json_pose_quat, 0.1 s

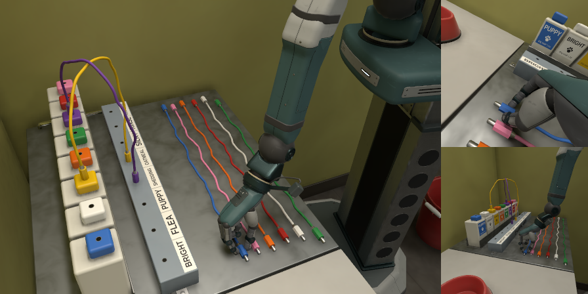R 501 362 14, -8 30 -95, 97 23 -1, 4, tips 16 33 124, 16 58 125, 6 44 69. Base. Camera 636 862 726, -13 -76 -64, -99 16 1
{"arm": {"position": [0.501, 0.362, 0.014], "rotation": [0.127, -0.611, -0.775, -0.096], "gripper": 0.004, "thumb": [0.016, 0.033, 0.124], "index": [0.016, 0.058, 0.125], "middle": [0.006, 0.044, 0.069]}, "base": [0.000, 0.000, 0.000]}

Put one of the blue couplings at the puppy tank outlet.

{"arm": {"position": [0.498, 0.361, 0.006], "rotation": [0.126, -0.610, -0.776, -0.101], "gripper": 0.000, "thumb": [0.016, 0.036, 0.123], "index": [0.017, 0.055, 0.124], "middle": [0.006, 0.044, 0.067]}}
